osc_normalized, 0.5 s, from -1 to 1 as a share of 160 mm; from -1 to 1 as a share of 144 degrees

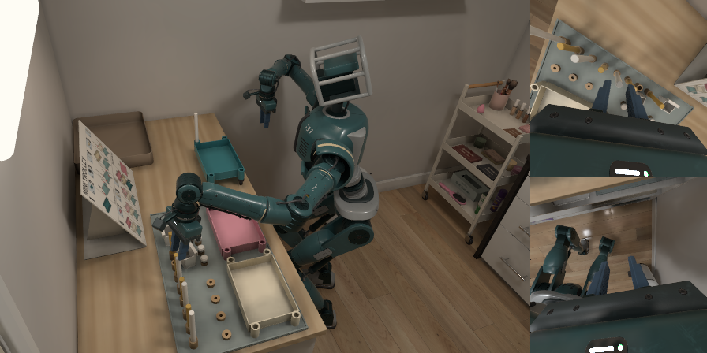R 302 -197 129, 1 0 -100, 48 -88 0, 34. L 455 624 185, 15 14 -98, 70 -71 1, 28. Base. Camera 200 1363 1049, 4 -79 -61, -99 -10 7

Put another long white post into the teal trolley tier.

[0.000, 0.000, 0.000, 0.000, 0.000, 0.000, 0.38, 0.016, -0.002, -0.188, -0.001, -0.005, 0.000, 0.55, 0.000, 0.000, 0.000]
